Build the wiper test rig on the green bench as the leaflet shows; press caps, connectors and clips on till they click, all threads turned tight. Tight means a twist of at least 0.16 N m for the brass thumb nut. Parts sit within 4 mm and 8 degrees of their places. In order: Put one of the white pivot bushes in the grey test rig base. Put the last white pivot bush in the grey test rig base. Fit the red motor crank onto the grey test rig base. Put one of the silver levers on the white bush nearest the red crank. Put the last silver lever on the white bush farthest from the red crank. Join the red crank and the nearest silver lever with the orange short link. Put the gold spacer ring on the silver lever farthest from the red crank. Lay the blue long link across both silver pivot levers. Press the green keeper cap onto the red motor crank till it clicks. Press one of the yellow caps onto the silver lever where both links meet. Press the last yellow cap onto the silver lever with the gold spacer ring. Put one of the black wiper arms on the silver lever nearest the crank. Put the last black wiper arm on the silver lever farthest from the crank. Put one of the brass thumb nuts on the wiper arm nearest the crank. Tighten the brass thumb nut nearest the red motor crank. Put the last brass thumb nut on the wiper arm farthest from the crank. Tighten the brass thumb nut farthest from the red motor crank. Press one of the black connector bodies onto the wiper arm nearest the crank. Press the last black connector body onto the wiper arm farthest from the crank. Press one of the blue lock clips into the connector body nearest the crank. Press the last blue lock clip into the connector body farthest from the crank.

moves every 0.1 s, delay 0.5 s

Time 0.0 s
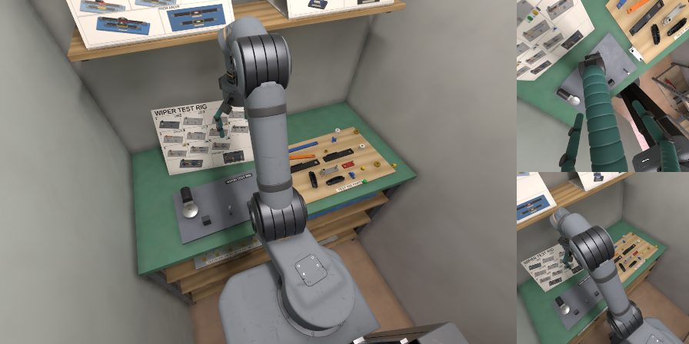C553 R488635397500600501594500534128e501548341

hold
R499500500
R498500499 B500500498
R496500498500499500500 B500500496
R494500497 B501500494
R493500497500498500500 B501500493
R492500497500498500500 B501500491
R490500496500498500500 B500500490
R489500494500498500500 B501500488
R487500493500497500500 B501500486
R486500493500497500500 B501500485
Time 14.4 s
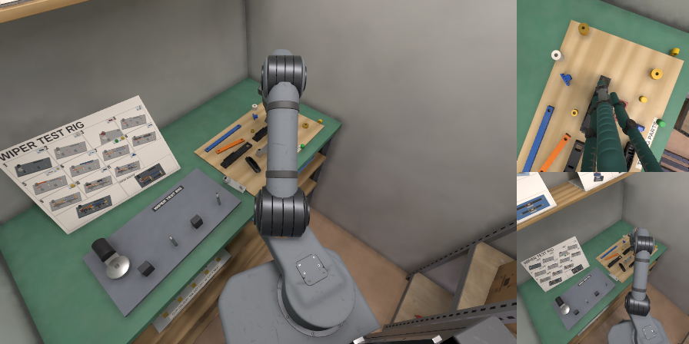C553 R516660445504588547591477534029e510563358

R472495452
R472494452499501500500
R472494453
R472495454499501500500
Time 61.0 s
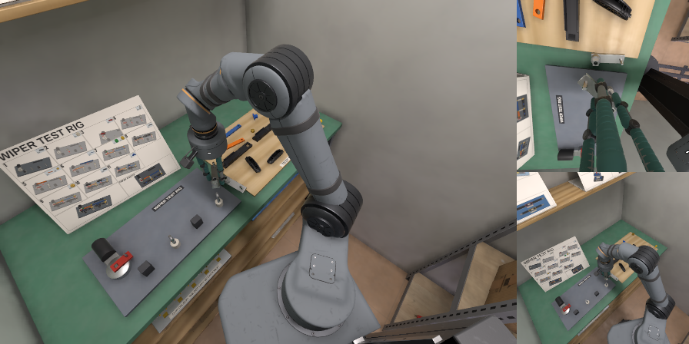C553 R465651359500600501598500521038e508549330

R466492458500479501500
R469496460499480501500
R477508470499486500500
R484519481500492500500
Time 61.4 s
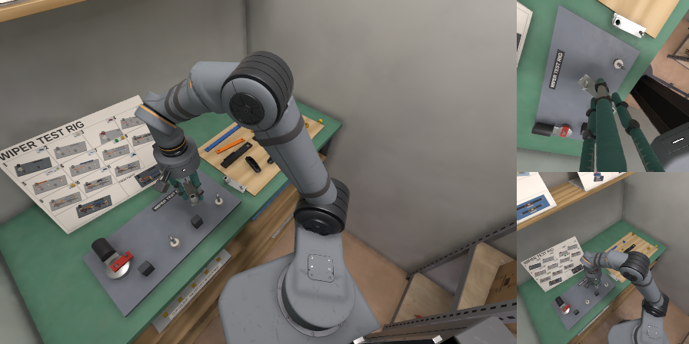C553 R447646338500600500585500553038e498549321

R492520491499496501500
R498515497
R501507500
hold
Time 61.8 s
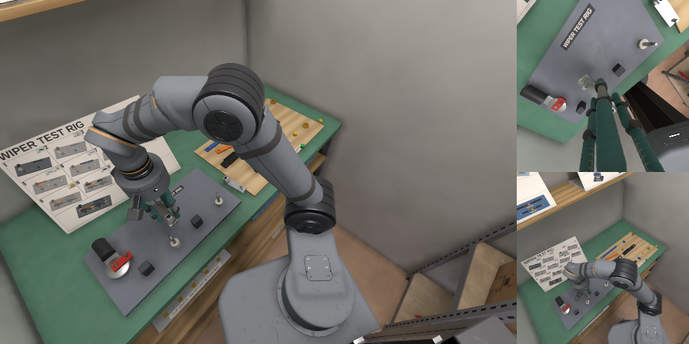C553 R435645321500600500567500574038e488550314

hold
hold
hold
hold
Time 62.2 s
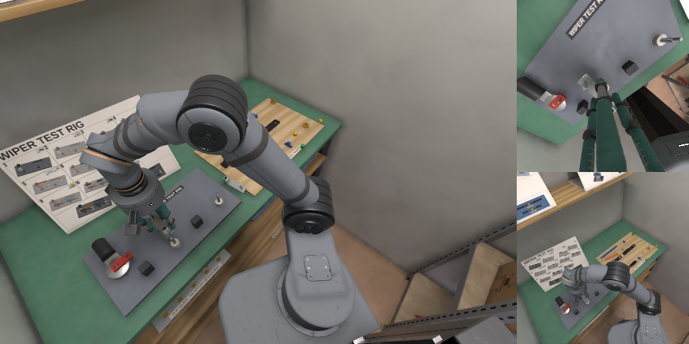C553 R432652318500600500564500577038e485552313

hold
R500506500
R499512499500500499500
R499515499
R499515499
R501514500
R501511500
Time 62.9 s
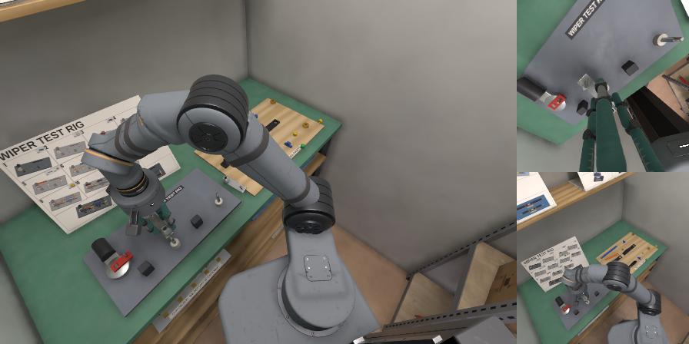C553 R432652318499600500564501576038e485553313

R500506500
hold
hold
R500508500
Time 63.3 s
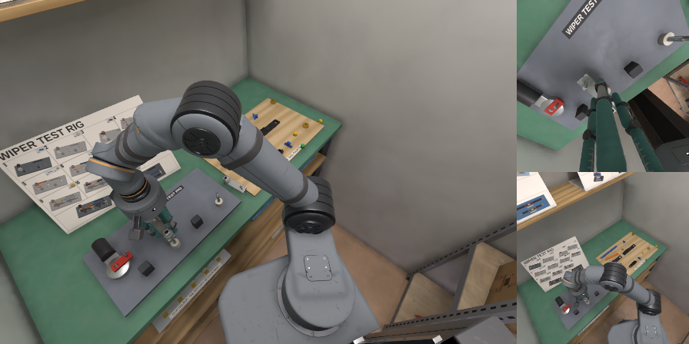C553 R432659318501600500564500576038e482555313

R500516500
R500517501
R500514501
R500508501
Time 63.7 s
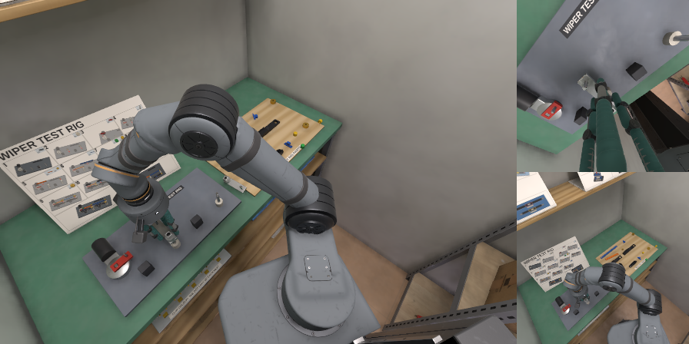C553 R432661318500600499564500576038e481556314

R500503501500500500510
hold
hold
hold
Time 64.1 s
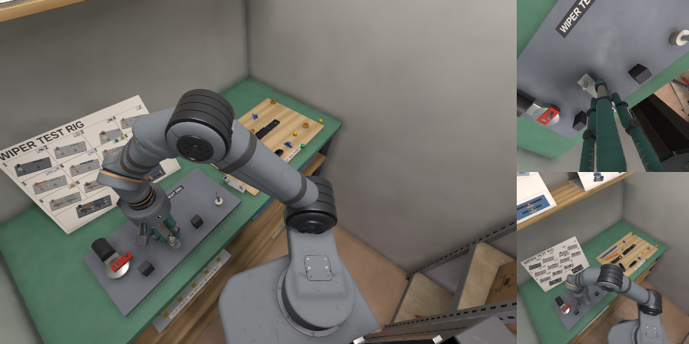C553 R432667318500600499565500576038e479559314

hold
hold
hold
R500492500
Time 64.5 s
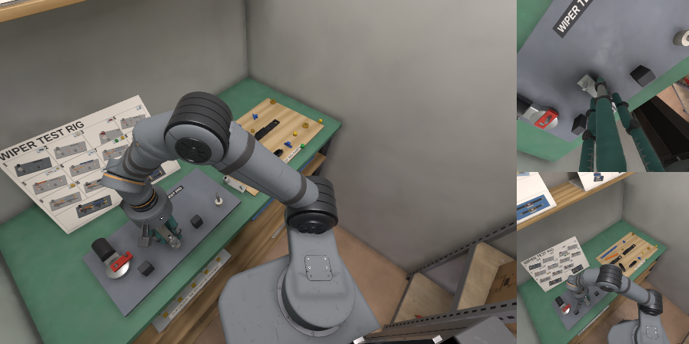C553 R432669318500600499565500576043e478559314

R501482501500501500500
R505471508501507500500
R512466517502514499483
R521473531502520498500
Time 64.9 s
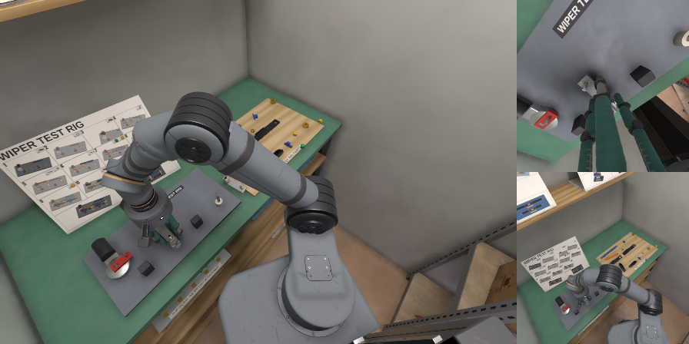C553 R432669318500600499565500576048e478559314

R528485542502522497500
R532492548502522497500
R532495548503521498500
R532496548503521498500
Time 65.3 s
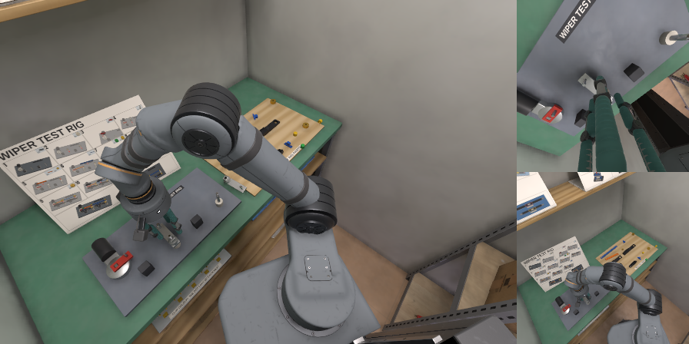C553 R434659321500600500570500571048e482556314

R533496549503521498500e518504520
R532497549504521498500
R533497548504521498500
R531501545504522499500
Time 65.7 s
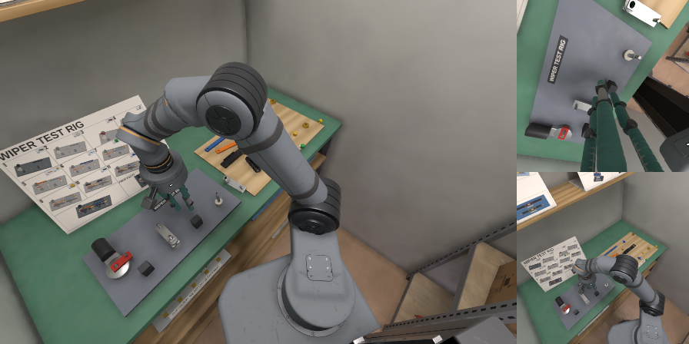C553 R448653341504600503591495542031e494551322

R527508540504521499500
R519519528503513499500
R511527516
R504525507
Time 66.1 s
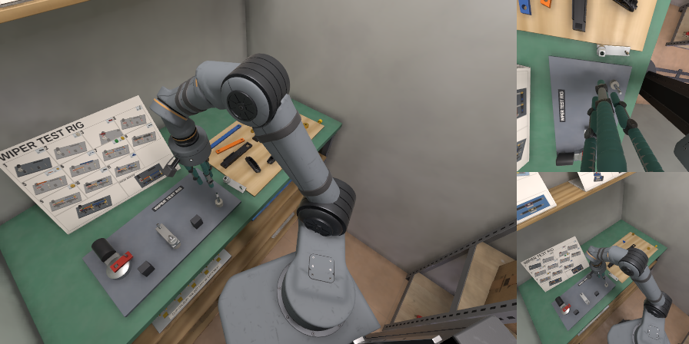C553 R462651363508600505599492510031e501552331

R501517502
R500508500
R500503499
hold
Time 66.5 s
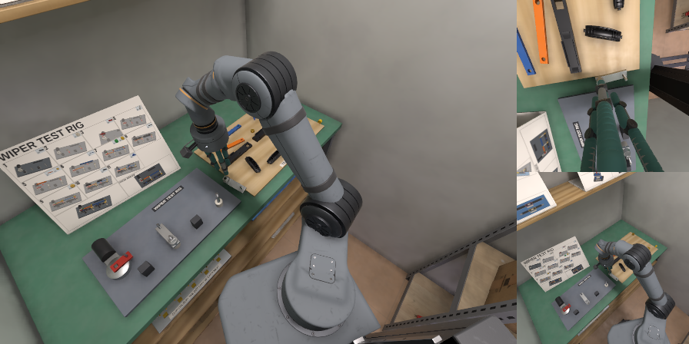C553 R471659376510599506599490490031e503556338

hold
hold
hold
hold
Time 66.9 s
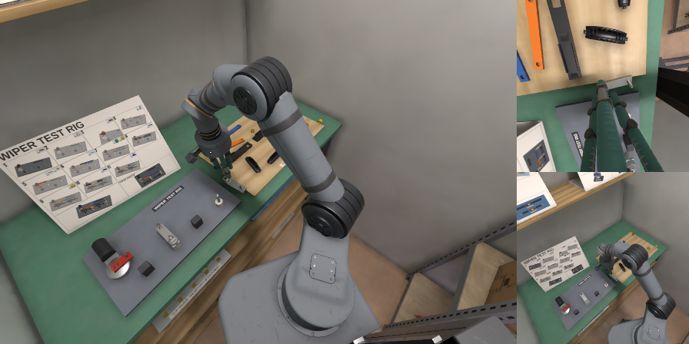C553 R472664376510599507599490490031e502558339

R499503499502500500500
R499507498504499499500
R499511498504499499500
R500514499
R501513500501500500500
R501509500
R500504500
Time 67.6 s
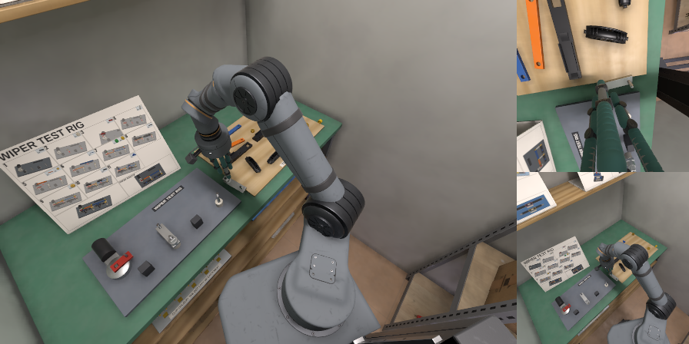C553 R471665376510599509599491490031e501559338

hold
hold
R500500500500500500469
R500500500
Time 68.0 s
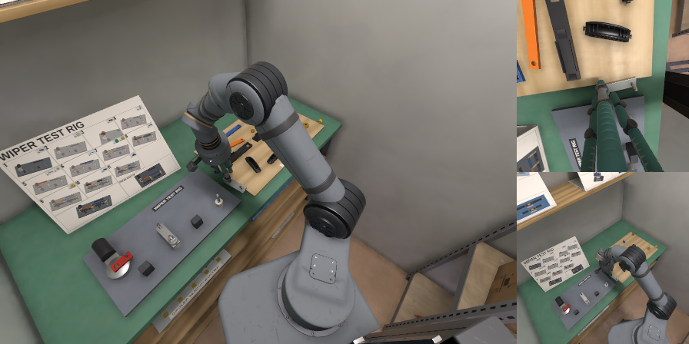C553 R472670375511599512599490490031e500561339

hold
hold
hold
hold
hold
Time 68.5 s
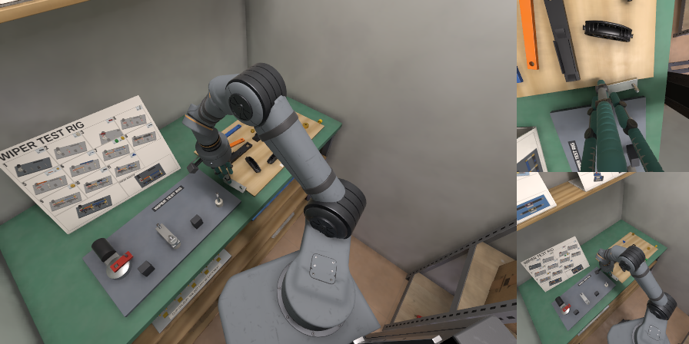C553 R471671376511599512599490490030e500561339

hold
hold
hold
R500493500
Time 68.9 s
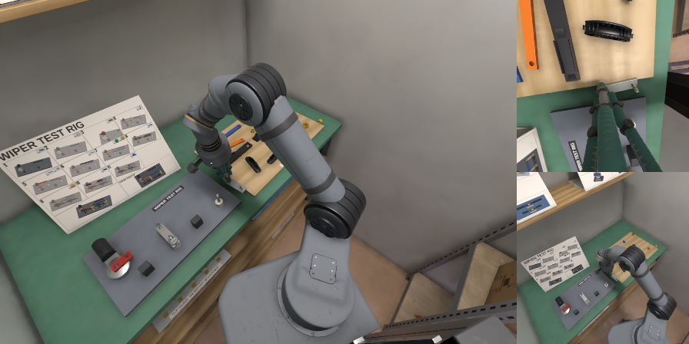C553 R471671376511599512599490490020e500561339

R500485499500498500500
R499482496499488499500
R499483493498476497500
R498484491496465495500
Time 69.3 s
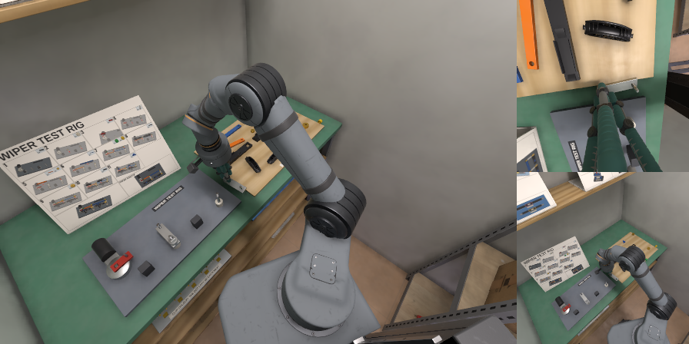C553 R471671376511599512599490490019e500561339

R497486489495457493500
R497487487494454493500
R497488485494453493500
R497488484494452493500
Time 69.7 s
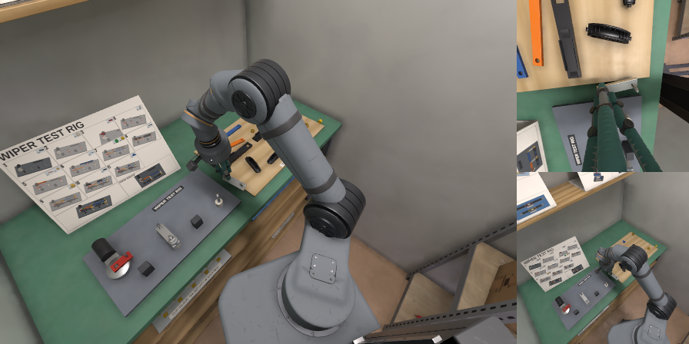C553 R471666375510599513599490498019e501558337

R497488484494452493500
R496488484494453494500
R497489484494453493500
R497488484495453493500
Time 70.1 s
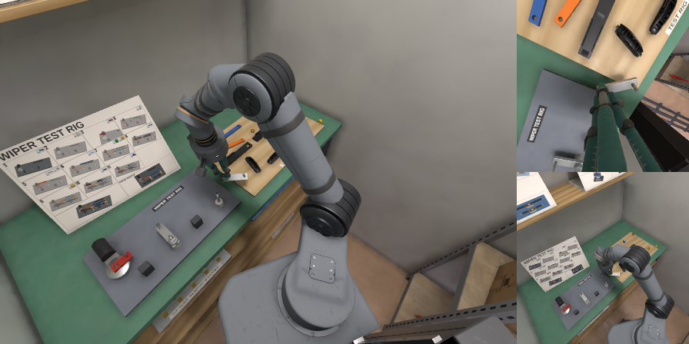C553 R470659370511598514581483556019e502553333

R496488484495453493500
R496488484494452493500
R497489484494452493500
R497489484495452493500
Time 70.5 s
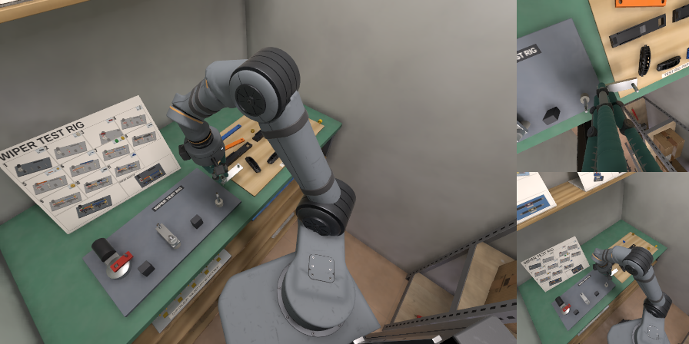C553 R469654363510599513521485596019e504549328

R497490485495454494500
R498494487495459494500e503500495
R497499490496466495500
R499506494498480497500
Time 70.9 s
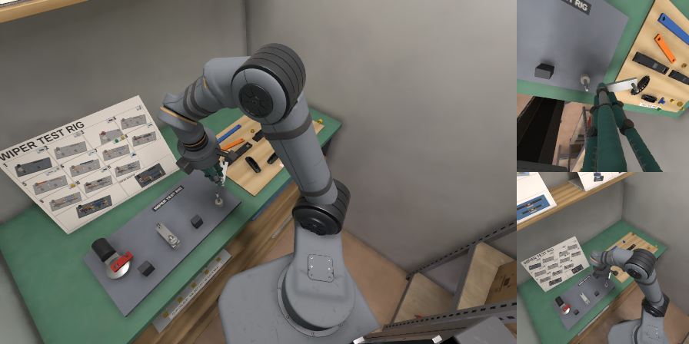C553 R467649356510599514450493587019e505546324

R499510496
R500507498500499500500
hold
hold
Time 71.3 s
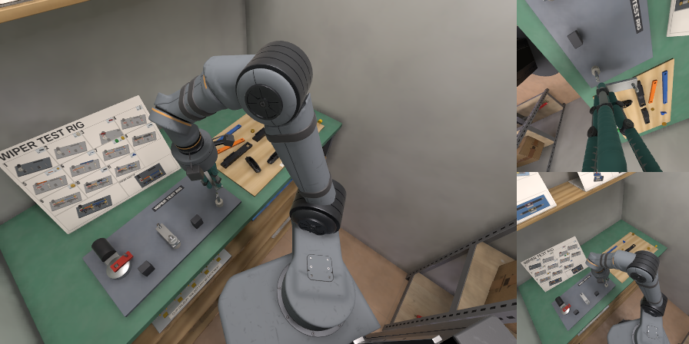C553 R466645349510599514405506529019e506545320

hold
hold
hold
hold
